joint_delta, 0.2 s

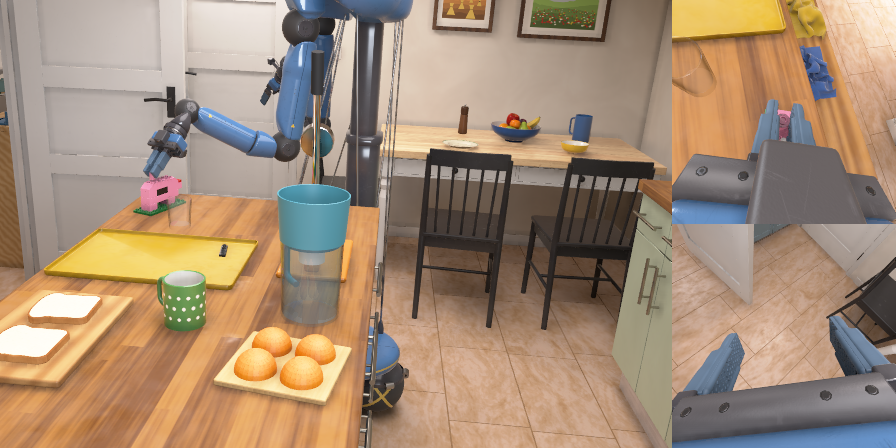R joints 55 -9 143 0 -87 152, 311 -540 202, 43 -60 -67, -54 -77 34, 94. L joints 24 1 117 -33 -81 40, 447 511 119, 26 70 -67, 94 -34 0, 14. Torso joints 765. Base. Camera -237 2289 599, 8 -95 -32, -99 -10 5

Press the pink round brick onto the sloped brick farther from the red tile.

L500497493499508505486 B500500500
